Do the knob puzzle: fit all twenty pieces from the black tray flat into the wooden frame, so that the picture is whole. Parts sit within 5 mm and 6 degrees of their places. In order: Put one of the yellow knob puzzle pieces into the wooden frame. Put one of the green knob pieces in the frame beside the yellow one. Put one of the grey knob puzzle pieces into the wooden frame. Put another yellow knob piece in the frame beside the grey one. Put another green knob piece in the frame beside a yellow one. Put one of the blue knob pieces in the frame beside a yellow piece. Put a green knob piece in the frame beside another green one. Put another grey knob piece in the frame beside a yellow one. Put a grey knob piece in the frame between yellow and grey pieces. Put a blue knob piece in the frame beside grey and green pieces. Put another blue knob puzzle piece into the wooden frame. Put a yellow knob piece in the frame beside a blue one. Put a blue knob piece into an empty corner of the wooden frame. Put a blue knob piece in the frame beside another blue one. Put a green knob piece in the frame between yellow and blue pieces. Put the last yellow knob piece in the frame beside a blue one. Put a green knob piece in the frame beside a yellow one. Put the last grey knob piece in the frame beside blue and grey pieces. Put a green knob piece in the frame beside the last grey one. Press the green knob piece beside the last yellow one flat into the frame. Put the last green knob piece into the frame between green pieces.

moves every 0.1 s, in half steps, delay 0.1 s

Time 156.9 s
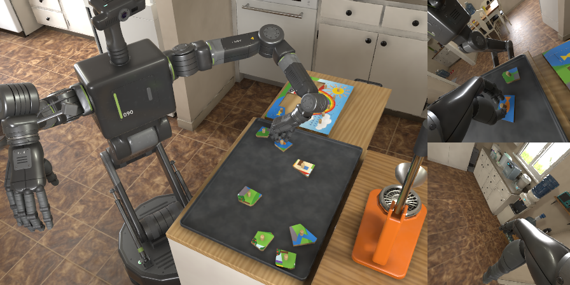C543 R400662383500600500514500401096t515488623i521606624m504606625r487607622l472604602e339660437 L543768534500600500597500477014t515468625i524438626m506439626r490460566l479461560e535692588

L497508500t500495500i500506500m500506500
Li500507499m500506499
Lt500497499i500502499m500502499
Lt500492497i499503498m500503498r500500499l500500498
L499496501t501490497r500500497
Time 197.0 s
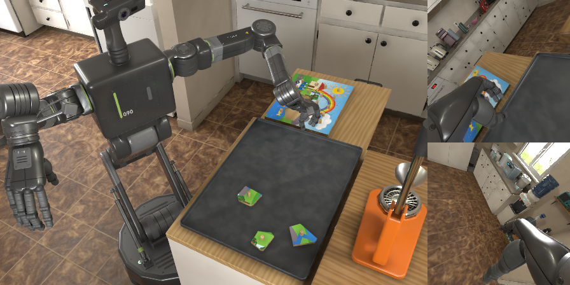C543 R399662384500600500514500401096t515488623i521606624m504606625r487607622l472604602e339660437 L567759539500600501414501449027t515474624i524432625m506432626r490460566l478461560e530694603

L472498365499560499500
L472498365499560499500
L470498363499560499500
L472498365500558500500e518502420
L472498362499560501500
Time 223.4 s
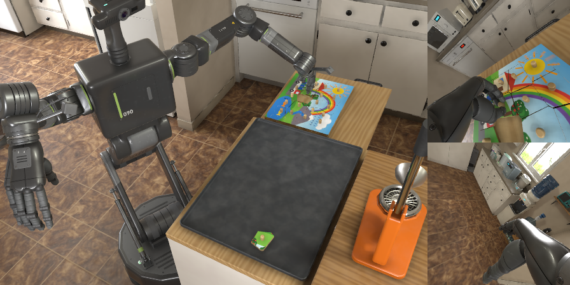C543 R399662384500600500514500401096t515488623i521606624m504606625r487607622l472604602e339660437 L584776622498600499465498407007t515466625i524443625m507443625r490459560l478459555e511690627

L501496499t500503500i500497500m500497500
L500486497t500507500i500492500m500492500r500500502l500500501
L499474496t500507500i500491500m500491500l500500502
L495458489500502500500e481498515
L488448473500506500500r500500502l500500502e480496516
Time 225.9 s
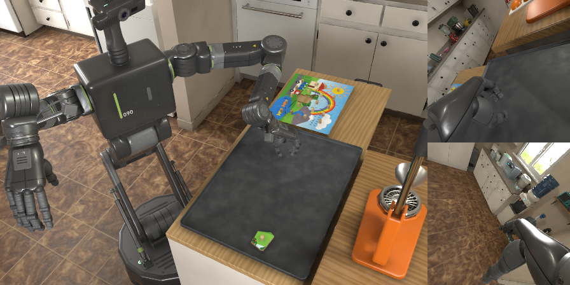C543 R399662383500600500514500401096t515488623i521606624m504606625r487607622l472604602e339660437 L542759503500600500401500488027t515475625i524432625m507432625r491460566l479461559e537698578

L454498373497534500500e499502391
L453498371499536499500e492502392
L454496373499534499500e485502393
L454496373499534501500
L453496371499534501500
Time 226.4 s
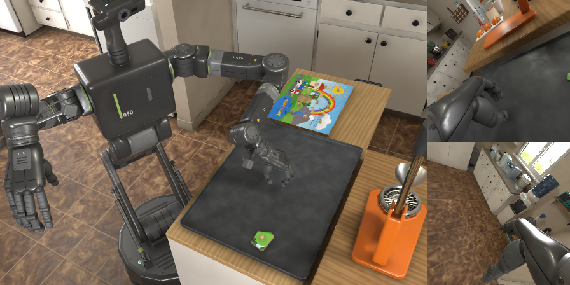C543 R399662383500600500514500401096t515488623i521606624m504606625r487607622l472604602e339660437 L530759470500600500402500518027t515475625i524432625m507432625r491460566l479461559e536699550

L454498370497536500500
L454498373499536499500e458502402
L457498378499534499500e455500411
L462502390497530500500e454502422
L469510411497524500500e458508438
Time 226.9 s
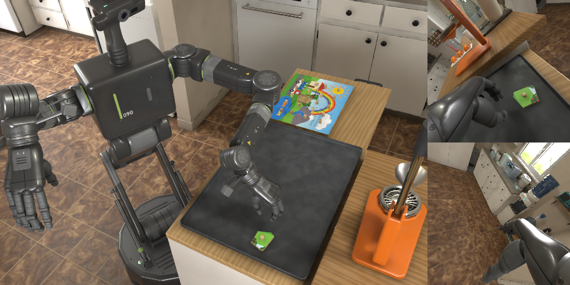C543 R399662383500600500514500401096t515488623i521606624m504606625r487607622l472604602e339660437 L518759438500600501411500546027t515475625i524432625m507432625r491460566l479461559e527700525

L482518443497516500500
L491522473497508500500
L500520492
L500514500
hold
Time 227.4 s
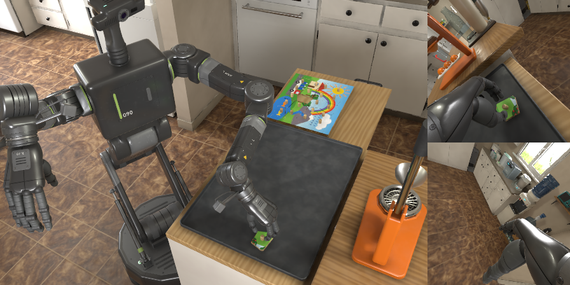C543 R399662383500600500514500401096t515488623i521606624m504606625r487607622l472604602e339660437 L514764427500600500417500555027t515475625i524432625m507432625r491460566l479461559e520703516

hold
L503498503
hold
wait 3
L501498507
hold
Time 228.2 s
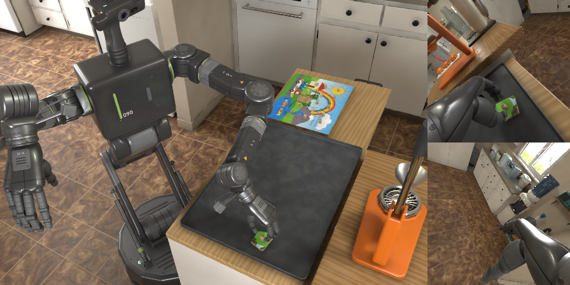C543 R399662383500600500514500401096t515488623i521606624m504606625r487607622l472604602e339660437 L514765427500600499417500555027t515475625i524432625m507432625r491460566l479461559e520703516

hold
hold
L500504503t500494500i500504500m500505500
L500512503t500493500i500505500
L500518503t500494500i500505500m500505500
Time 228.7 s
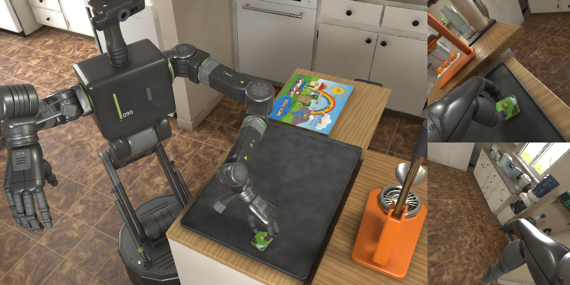C543 R399662383500600500514500401096t515488623i521606624m504606625r487607622l472604602e339660437 L515766428500600499417500555022t515472625i524434625m507435626r491460566l479461559e520704516

L501518501t500494500i499505500m500506500
L501514501t500494500i499505500m500505500
L499508501t500494500i500505500m500506500
L499502501500500500500t500494500i500505500m500506500
L500500503t500499499m499501499
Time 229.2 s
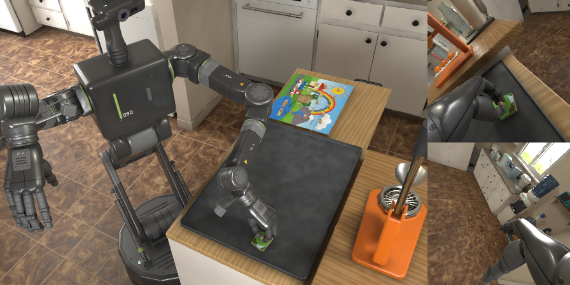C543 R399662383500600500514500401096t515488623i521606624m504606625r487607622l472604602e339660437 L515769427500600499416500555007t515464625i524442626m507442626r491460566l479461559e520706516

Lt501494497i499502499m499502498
L500498503t501490496i499503498m499503497r500500497l500500497
L500486503t501492498i500501499m500502499
L501472504t501494499i500502499r500500497
L504454513500498500500t500495499i499503499r499499498l500500498
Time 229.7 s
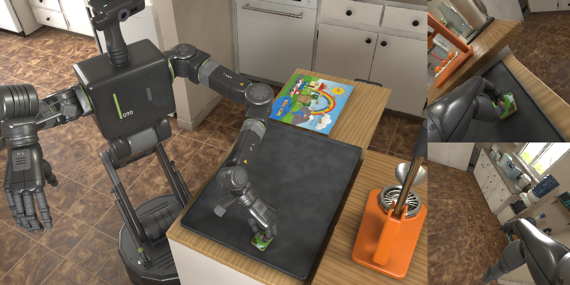C543 R399662383500600500514500401096t515488623i521606624m504606625r487607622l472604602e339660437 L514767428500600500417500555005t515462624i524441625m506442625r491460563l479460557e520705516

L509446527500494500500i499504499m500503499r499499498e518468516
L519452559500486500500
L530470587501478501500
L539484614501472501500r500499499l500499499
L544494629500470500500t500494498r500499498
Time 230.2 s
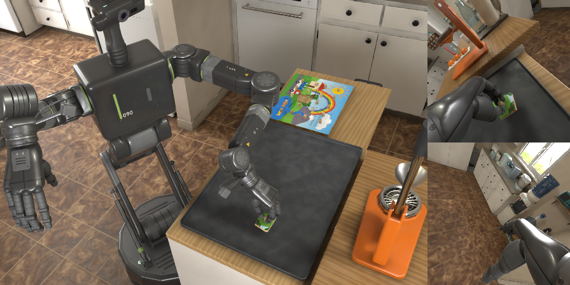C543 R399662383500600500514500401096t515488623i521606624m504606625r487607622l472604602e339660437 L519758440500600500411500545005t515462625i524442626m506443625r490459561l478460555e526700524

L545500636500468500500t501493498m500503499l500499498e542494598
L545500639501466501500i499504499r500499498
L545498639503466500500
L544500634503468500500t500493498l501500499
L545500636503466500500i499505498r500500499
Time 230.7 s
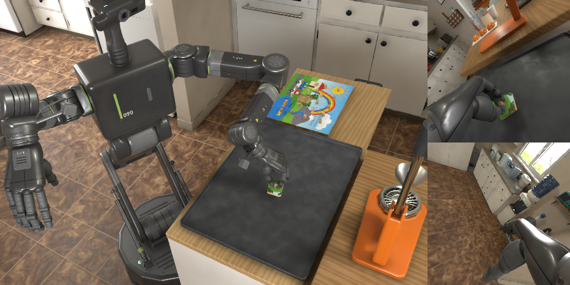C543 R399662383500600500514500401096t515488623i521606624m504606625r487607622l472604602e339660437 L530758474500600500402500519005t515462625i524442626m506443625r490458558l478459553e536699548

L545500636501466501500e506492612
L545500639500466500500e498488615
L543498636500466500500e491488619
L544498637503466500500t501494498i499503499e482488618
L544498634503468500500r500500501
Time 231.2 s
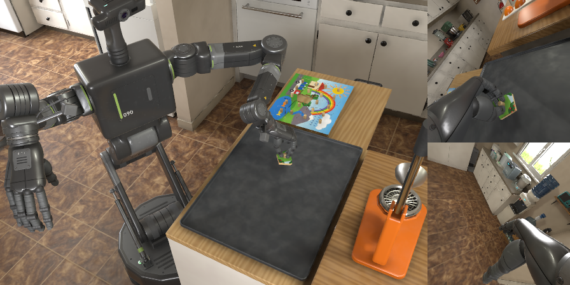C543 R399662383500600500514500401096t515488623i521606624m504606625r487607622l472604602e339660437 L542758508500600499401500490004t515462625i524442625m506443625r490458558l479459552e537697578

L543498633500468500500t501495498m500502499l500500501
L543498633500468500500
L544498634500466500500r500500501
L543498633503466500500
L541500634503466500500e441486589
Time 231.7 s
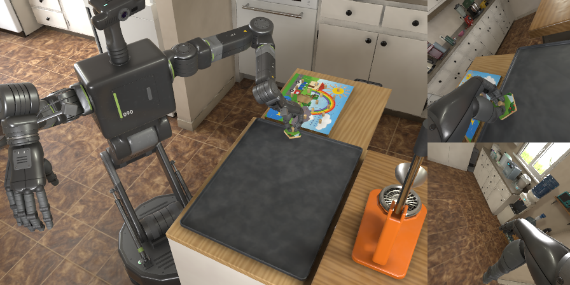C543 R399662384500600500514500401096t515488623i521606624m504606625r487607622l472604602e339660437 L554758542500600499408500462005t515463624i524442625m506443625r490458559l478459553e528693607

L543502633500468500500e435488583
L544506634500468500500e437490570
L544508632500468500500
L541512631501468499500
L541514631501468499500
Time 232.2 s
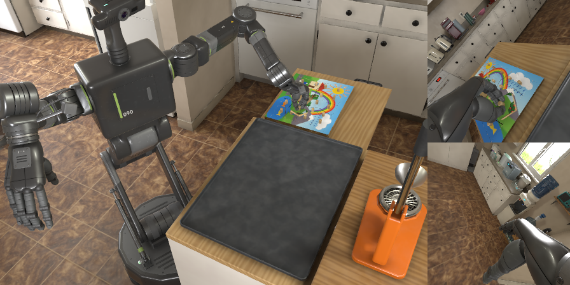C543 R399662384500600500514500401096t515488623i521606624m504606625r487607622l472604602e339660437 L565760575499600499422499437005t515463624i524442625m506443625r490458559l478459553e512690626

L544516632501466499500
L543518627500468500500t500494499i499504499e471500522
L535524610500472500500
L528530589501478499500t500493498i499505498m500503499r500500499
L518534554501486499500t501492498
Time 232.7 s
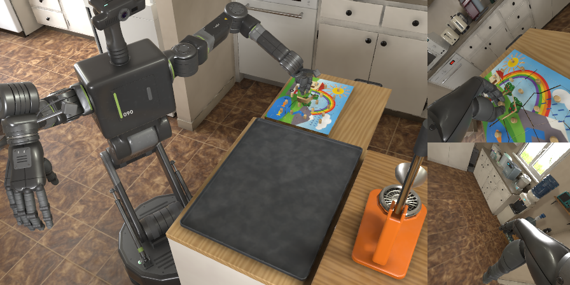C543 R399662384500600500514500401096t515488623i521606624m504606625r487607622l472604602e339660437 L575766606499600499441499419005t515462625i523442626m506443625r490458559l478459553e504688633

L509534524l500500499
L503524506501498499500
L500512500t501495498i499503499m500502499
Ll501500501
Lr500500501
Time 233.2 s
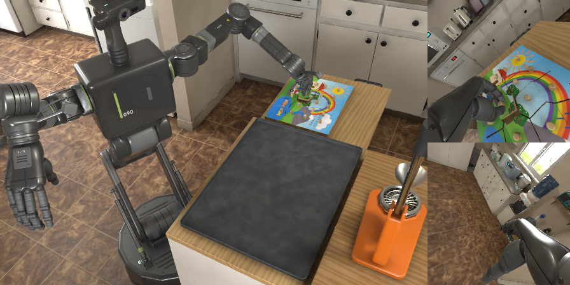C543 R399662384500600500514500401096t515488623i521606624m504606625r487607622l472604602e339660437 L577772612500600500445500416005t515462625i523442625m506443625r490458558l478459553e505689632

hold
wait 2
L499498496
L497498494
L496498493
hold
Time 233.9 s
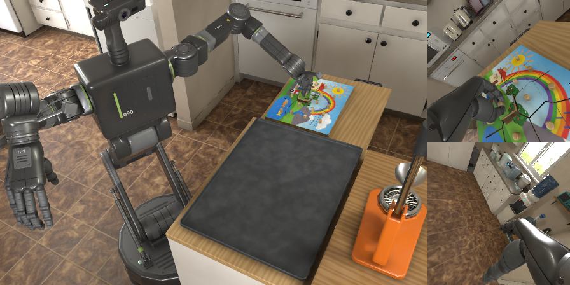C543 R399662384500600500514500401096t515488623i521606624m504606625r487607622l472604602e339660437 L577772612500600500445500416005t515463624i523442625m506443625r490458559l479459554e506689632

hold
hold
L499498499
L497500497504502499500
L496502496507502499500
L497504497
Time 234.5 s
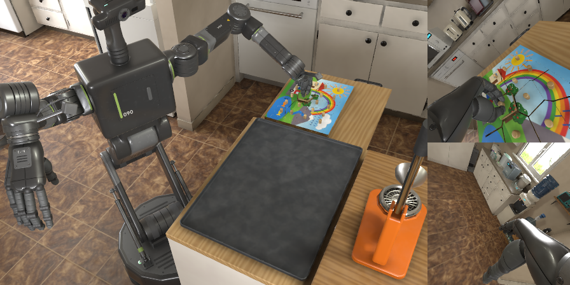C543 R399662384500600500514500401096t515488623i521606624m504606625r487607622l472604602e339660437 L577773611500600502444502417005t515463624i523442625m506443625r490458559l479459554e506689631

L499506499
L499506499
L499506499
L499504501
L499504501
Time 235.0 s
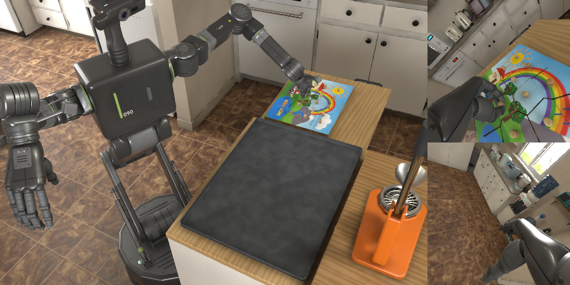C543 R399662384500600500514500401096t515488623i521606624m504606625r487607622l472604602e339660437 L577775611500600503444503417005t515463624i523442625m506443625r490458559l479459554e507689631

hold
L499502499
hold
hold
hold
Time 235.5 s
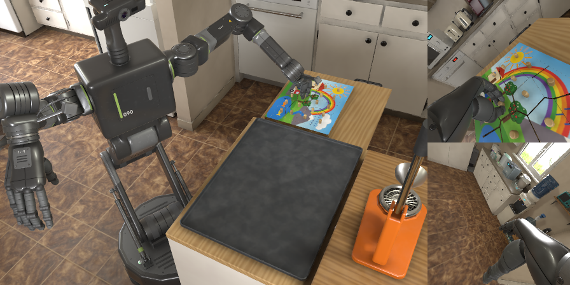C543 R399662384500600500514500401096t515488623i521606624m504606625r487607622l472604602e339660437 L577776612500600503444503417005t515463624i523442625m506443625r490458559l479459554e507689630

L499500496t500496499i500503499
L499502496500502500500t500499500i500501500m500501500
Lt500501500i500499500m500499500
Lt500501500i500498500m500498500
Lt500502500i500498500m500498500
L499496499t500503500i500498500m500497500
L499486499t500508500i500495500m500494500r500500501l500500501
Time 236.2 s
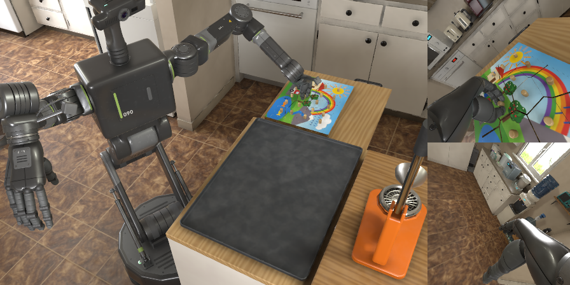C543 R399662384500600500514500401096t515488623i521606624m504606625r487607622l472604602e339660437 L577776611500600503444503417009t515464624i524440625m506441625r490458559l479459554e508689630

L499470499499500499500t500513500i500489500m500490500r500500502
L496444498t500515500i500485500m500486500l500500503e472496520
L487418495497500500500t500515500i500485500m500486500r500500502l500500503e465496524
L465400486496500501500i500492500r500500502
L437396477r500500502l500500502
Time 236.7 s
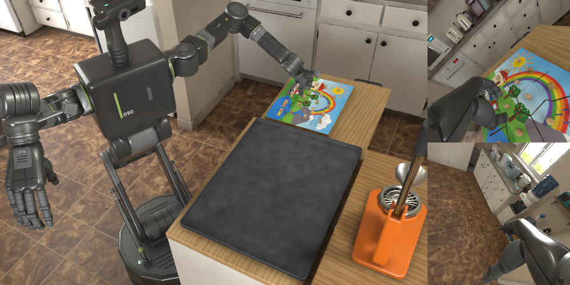C543 R399662384500600500514500401096t515488623i521606624m504606625r487607622l472604602e339660437 L575764611501600501444502417045t514483625i524422625m506423625r490458562l478459557e500687635

L409406465r500500502
L391422457l500501501e441484528
L390438456r500501502e448492524
L402450460
L425462469l501501501
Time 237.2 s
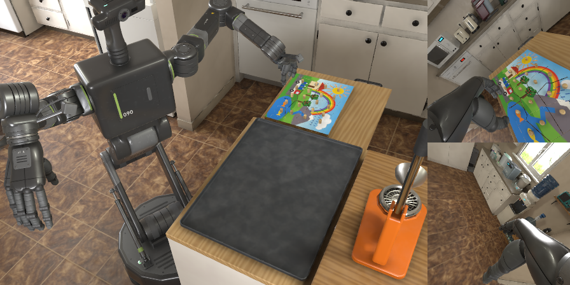C543 R399662384500600500514500401096t515488623i521606624m504606625r487607622l472604602e340660437 L554745603501600501444501417050t514486624i524421625m506421625r490459564l478460559e489684641

L448476480r500501501e480484508
L471486486e490478501
L483492491e496476498
Le499486499
hold
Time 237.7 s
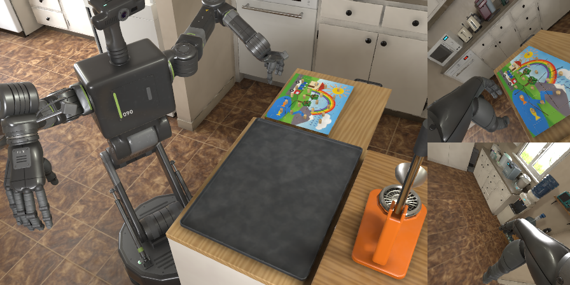C543 R399662384500600500514500401096t515488623i521606624m504606625r487607622l472604602e339660437 L541739598501600501444501417050t514486624i524421625m506421625r490460566l479461560e484679642

hold
L500498497
hold
hold
hold
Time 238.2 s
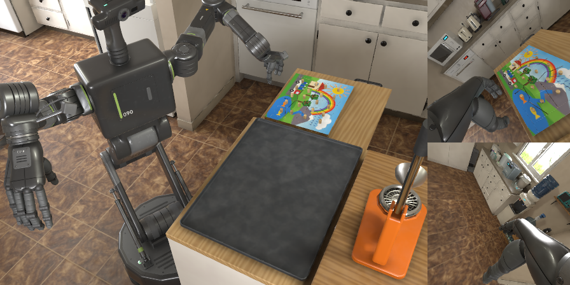C543 R399662384500600500514500401096t515488623i521606624m504606625r487607622l472604602e339660437 L541739598500600500444501417050t514486624i524421625m506421625r490460566l479461560e484679642

hold
hold
hold
hold
hold
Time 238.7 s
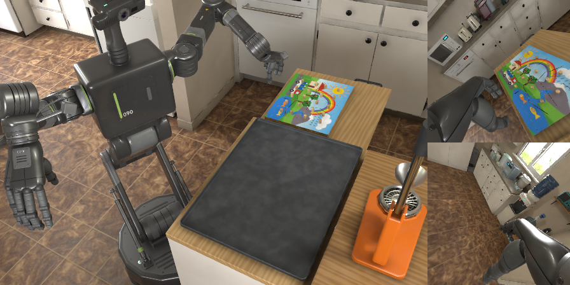C543 R399662384500600500514500401096t515488623i521606624m504606625r487607622l472604602e339660437 L541739598500600500444501417050t514486624i524421625m506421625r490460566l479461560e484679642

done
